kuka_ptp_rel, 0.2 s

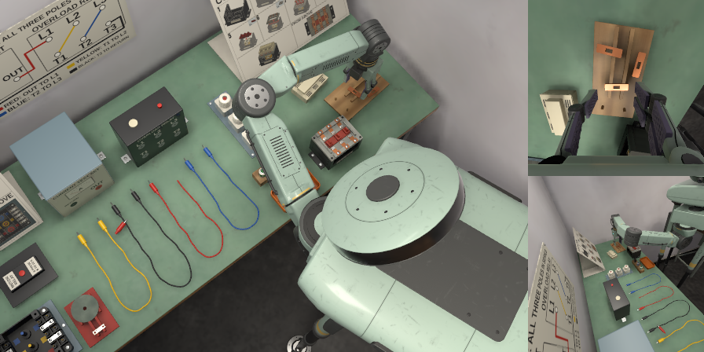R joints 22 105 92 98 75 86 -23, 384 -493 65, 0 0 -100, -99 12 0, 60. Torso joints 618. Base. Camera 180 390 1623, 17 -30 -94, -84 -54 2

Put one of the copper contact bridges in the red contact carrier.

PTP_REL {A1 0.15, A2 -1.38, A3 1.68, A4 0.54, A5 1.63, A6 -1.56, A7 -0.39}
